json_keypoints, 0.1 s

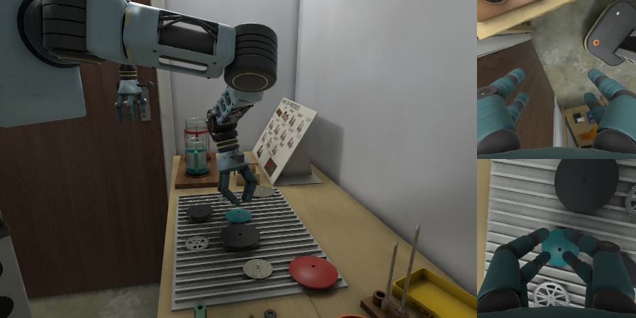R 419 -269 838, -7 -34 -94, -87 48 -11, 17, tips 19 -17 131, 19 17 131, -19 16 131, -19 -16 131. L 452 278 999, 0 0 -100, -87 -50 0, 80, tips 19 48 131, 19 -48 131, -19 -48 131, -19 48 131. Base. Camera -158 -746 1201, 73 61 -32, 64 -77 -1
{"right": {"points": [427.2, -227.5, 950.1, 435.1, -277.5, 839.7, 403.0, -260.0, 835.6], "thumb": [18.8, -16.5, 130.8], "index": [18.6, 16.5, 131.1], "middle": [-18.6, 16.2, 131.1], "ring": [-18.6, -16.3, 131.1]}, "left": {"points": [452.2, 277.8, 1119.1, 408.7, 252.7, 999.3, 495.1, 302.7, 999.0], "thumb": [19.0, 48.0, 131.2], "index": [18.6, -48.0, 131.3], "middle": [-18.6, -48.1, 131.5], "ring": [-18.6, 48.2, 131.4]}, "base": [0.0, 0.0, 0.000]}

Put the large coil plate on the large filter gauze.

{"right": {"points": [471.1, -166.1, 948.3, 479.3, -223.6, 841.6, 443.7, -212.3, 839.4], "thumb": [18.8, -16.8, 130.9], "index": [18.6, 17.0, 131.1], "middle": [-18.6, 16.8, 131.2], "ring": [-18.6, -16.8, 131.3]}, "left": {"points": [452.1, 278.1, 1119.3, 408.3, 252.6, 999.5, 495.2, 302.9, 999.1], "thumb": [19.0, 48.2, 131.2], "index": [18.6, -48.3, 131.2], "middle": [-18.6, -48.4, 131.4], "ring": [-18.6, 48.0, 131.3]}, "base": [0.0, -0.1, 0.000]}
